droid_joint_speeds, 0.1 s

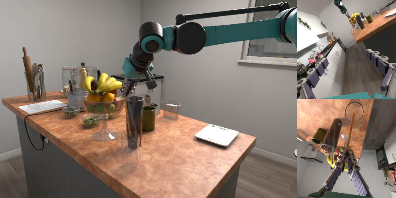R joints 43 37 98 -39 74 71, 448 -772 293, -20 -63 -74, 95 -31 0, 5. L joints 12 57 154 86 97 68, 580 35 128, 9 -99 -7, -93 -5 -36, 116. Torso joints 272. Camera 926 -240 463, -73 -64 -26, -66 75 3

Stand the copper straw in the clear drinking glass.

[-0.04, 0.10, 0.45, -0.01, 0.03, 0.03, 1.00, 0.00, 0.00, 0.00, 0.00, 0.00, 0.00, 0.00, 0.000]
